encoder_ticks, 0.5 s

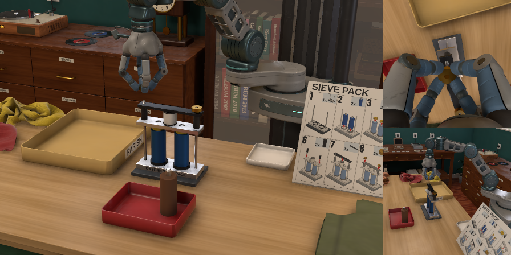R joints 46 -34 34 57 -4 88 -141, 632 -209 265, 0 0 -100, -68 73 0, 21, tips 0 -20 154, 20 0 155, 0 20 155, -20 0 155. Torso joints 588. Base. Camera 1859 668 777, -79 -46 -39, -51 86 1
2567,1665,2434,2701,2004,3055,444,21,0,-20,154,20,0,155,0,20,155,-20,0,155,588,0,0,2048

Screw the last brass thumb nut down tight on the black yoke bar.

2590,1629,2438,2746,2038,3005,424,6,0,4,140,-18,0,127,0,-18,128,19,0,126,588,0,0,2048
